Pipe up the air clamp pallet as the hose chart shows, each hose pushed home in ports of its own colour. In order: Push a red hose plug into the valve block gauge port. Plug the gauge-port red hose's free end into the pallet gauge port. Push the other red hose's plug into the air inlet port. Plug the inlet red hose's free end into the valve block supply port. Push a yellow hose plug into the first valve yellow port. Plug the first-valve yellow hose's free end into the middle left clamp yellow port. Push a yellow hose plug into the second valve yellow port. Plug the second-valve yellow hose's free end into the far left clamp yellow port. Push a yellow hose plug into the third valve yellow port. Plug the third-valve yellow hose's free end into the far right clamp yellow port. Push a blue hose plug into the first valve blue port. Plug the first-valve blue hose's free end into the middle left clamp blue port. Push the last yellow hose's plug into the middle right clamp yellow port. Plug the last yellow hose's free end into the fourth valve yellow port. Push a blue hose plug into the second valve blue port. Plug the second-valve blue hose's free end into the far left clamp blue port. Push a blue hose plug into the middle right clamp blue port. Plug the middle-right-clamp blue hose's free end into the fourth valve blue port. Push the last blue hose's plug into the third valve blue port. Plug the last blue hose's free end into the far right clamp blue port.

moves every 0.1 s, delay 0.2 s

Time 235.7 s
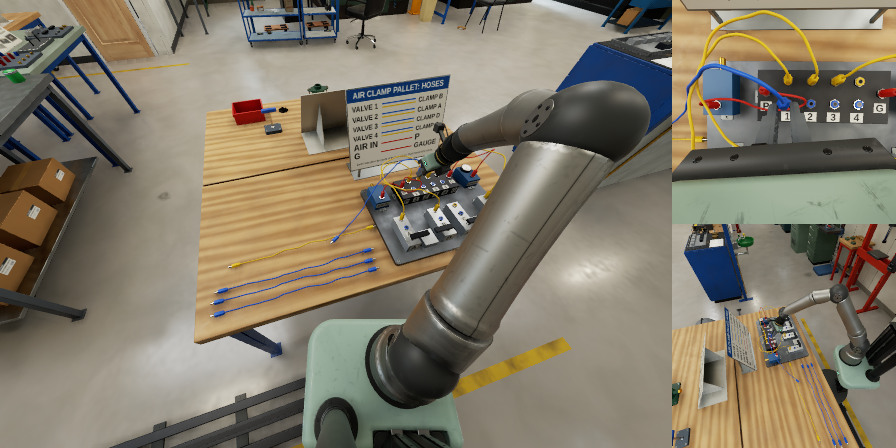C555 R579645410483589543593500537014e571540313 E500555

R500519501503502501500
R499513500501501500500
R498507499
hold
hold
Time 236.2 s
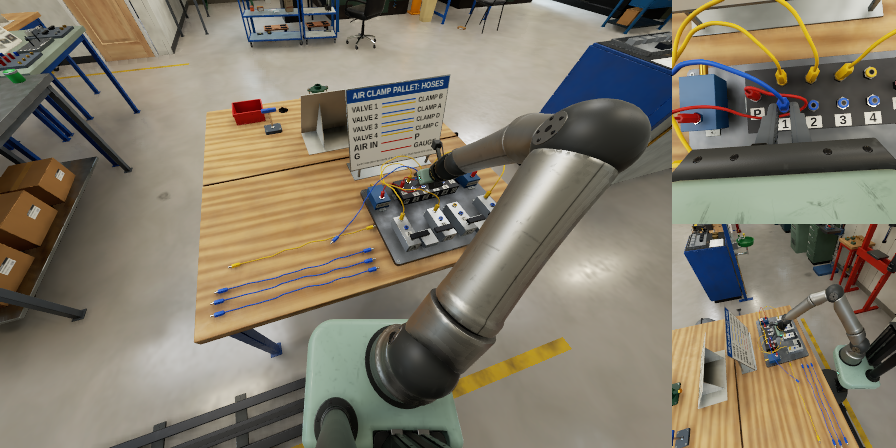C555 R579657410484585550596500529014e579545315 E500555

R500500500
hold
R500503500
R499505501
R500506501
R500505500
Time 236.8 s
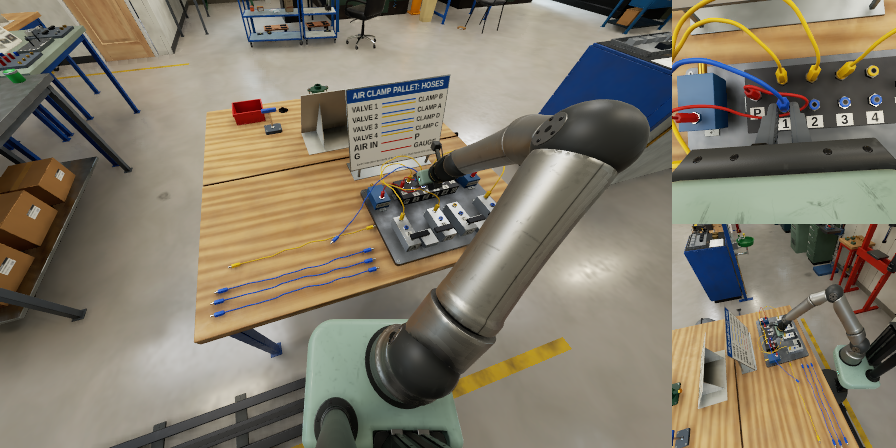C555 R579657410484585550596500529014e580545315 E500555

R500505500
R500506500
R500506500
R500507500
R500508500
